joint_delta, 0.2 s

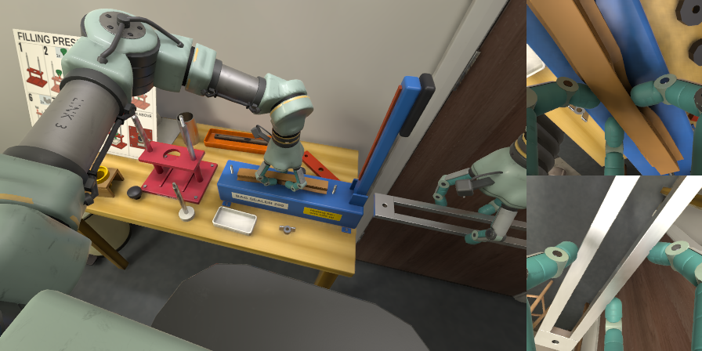R joints 101 53 -97 116 -118 107 -154, 442 -259 1070, 0 0 -100, 100 5 0, 68, tips 0 -44 147, 36 20 146, -36 20 146. L joints 98 21 -118 94 -106 76 51, 513 100 950, 1 0 -100, 100 5 1, 29, tips 0 24 132, 18 -11 132, -19 -11 132. Torso joints 447. Base. Head 17 50. Camera 101 21 1478, 61 19 -77, 29 -96 0

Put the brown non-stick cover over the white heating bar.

R501500500500501501499485t500509498i494493499m506493499 L500500500500500500500513t500506501i508496501m493495501 B500500500 E499500
